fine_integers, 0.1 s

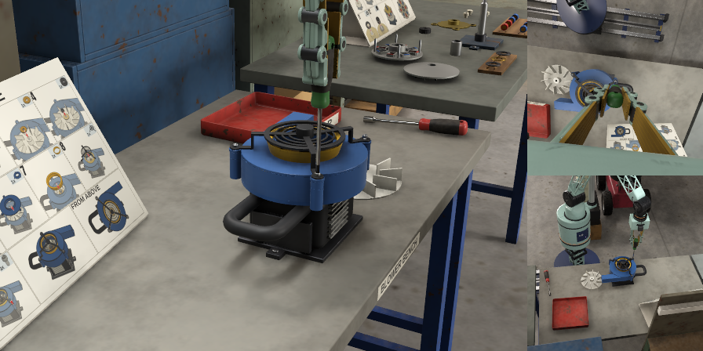R 709 66 314, 0 0 -100, 50 87 0, 30. Base. Camera 817 1107 603, -3 -92 -40, -100 3 0
70908,6626,31404,-8116,-30302,-41,3016,0,0,0

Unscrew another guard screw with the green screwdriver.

71010,6627,31204,-2810,-31337,10,17,-2,11,1
